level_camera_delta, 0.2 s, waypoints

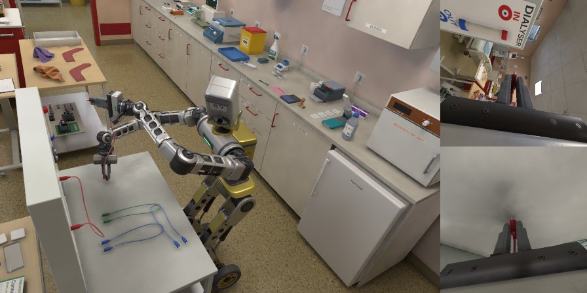R -466 1138 1201, 8 91 -41, 98 1 20, 12. L -454 660 1148, -98 0 21, 0 -100 0, 12. Base. Camera 1168, 7 59 81, 99 -11 0

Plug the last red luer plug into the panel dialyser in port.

R500492499499499502488 L501502496498500499488 B500500500
